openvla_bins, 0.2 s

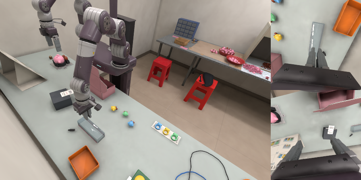R -521 -280 806, -11 74 66, 78 48 -41, 94. L -263 144 686, -11 74 66, -62 47 -63, 10. Base. Camera 739, 12 -75 -66

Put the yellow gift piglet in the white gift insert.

128 128 128 128 128 128 255 128 128 128 128 128 128 0 128 128 128
